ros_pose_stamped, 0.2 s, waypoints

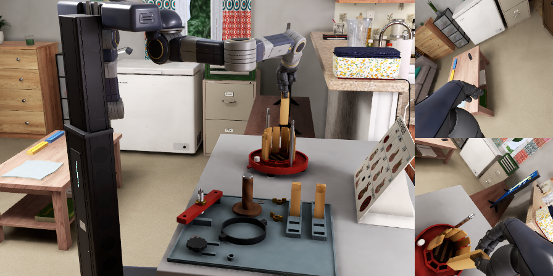R 505 -365 324, 13 -6 -99, 57 82 2, 3, tips 15 37 124, 24 55 125, 6 55 125, -11 43 56, -22 42 51. L 238 449 254, 0 -9 -100, -48 -87 9, 96, tips 15 12 123, 21 -106 124, 4 -106 125, -13 -107 122, -28 -104 102. Base. Camera -802 -1464 715, 61 72 -32, 76 -65 -1
right_pose: {position: {x: 0.5048, y: -0.3652, z: 0.3240}, orientation: {x: 0.298, y: 0.952, z: -0.010, w: 0.069}}
right_gripper: {position: 0.0027}
right_thumb: {thumb_x: 0.0151, thumb_y: 0.0373, thumb_z: 0.1241}
right_index: {index_x: 0.0235, index_y: 0.0554, index_z: 0.1254}
right_middle: {middle_x: 0.0062, middle_y: 0.0547, middle_z: 0.1254}
right_ring: {ring_x: -0.0106, ring_y: 0.0427, ring_z: 0.0558}
right_little: {little_x: -0.0221, little_y: 0.0418, little_z: 0.0510}
left_pose: {position: {x: 0.2383, y: 0.4493, z: 0.2544}, orientation: {x: 0.968, y: -0.246, z: 0.009, w: 0.046}}
left_gripper: {position: 0.0960}
left_thumb: {thumb_x: 0.0151, thumb_y: 0.0120, thumb_z: 0.1231}
left_index: {index_x: 0.0211, index_y: -0.1057, index_z: 0.1242}
left_middle: {middle_x: 0.0040, middle_y: -0.1062, middle_z: 0.1253}
left_ring: {ring_x: -0.0125, ring_y: -0.1069, ring_z: 0.1215}
left_little: {little_x: -0.0281, little_y: -0.1044, little_z: 0.1022}
base: {forward: 0.0000, left: 0.0000, turn_left: 0.000}

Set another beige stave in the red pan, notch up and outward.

right_pose: {position: {x: 0.5121, y: -0.3545, z: 0.2301}, orientation: {x: 0.295, y: 0.953, z: -0.008, w: 0.070}}
right_gripper: {position: 0.0000}
right_thumb: {thumb_x: 0.0162, thumb_y: 0.0534, thumb_z: 0.1181}
right_index: {index_x: 0.0219, index_y: 0.0473, index_z: 0.1225}
right_middle: {middle_x: 0.0053, middle_y: 0.0468, middle_z: 0.1218}
right_ring: {ring_x: -0.0099, ring_y: 0.0422, ring_z: 0.0563}
right_little: {little_x: -0.0216, little_y: 0.0419, little_z: 0.0512}
left_pose: {position: {x: 0.2381, y: 0.4486, z: 0.2551}, orientation: {x: 0.969, y: -0.245, z: 0.008, w: 0.042}}
base: {forward: -0.0003, left: -0.0003, turn_left: 0.000}
